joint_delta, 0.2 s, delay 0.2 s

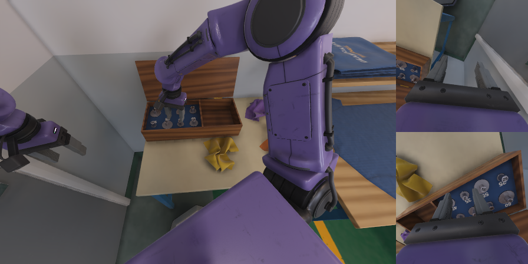R joints 150 3 14 99 8 -61 77, 507 -162 171, -2 6 -100, 71 70 3, 49. L joints 167 -11 -1 108 32 -67 0, 477 206 245, 6 -1 -100, 23 97 0, 66. Torso joints 699. Base. Head -31 54. Camera 112 -38 615, 50 -30 -81, -52 -85 0

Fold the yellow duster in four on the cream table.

R547551492586423531382504 L442510658479393591622493 B500500500
